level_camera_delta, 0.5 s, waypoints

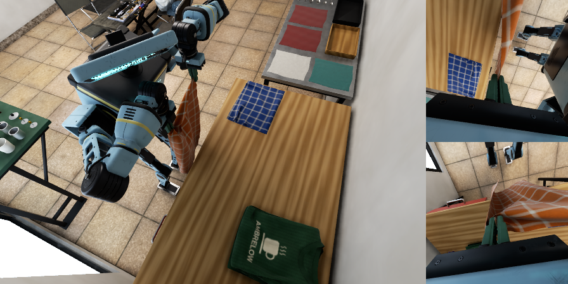R -212 716 485, 5 100 -3, 38 0 93, 5. L -116 666 720, 5 100 -3, -92 6 38, 2. Base. Camera 1852, -5 86 51, 100 5 0

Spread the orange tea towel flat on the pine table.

R500500500500500500499 L500500500500500500499 B500500500
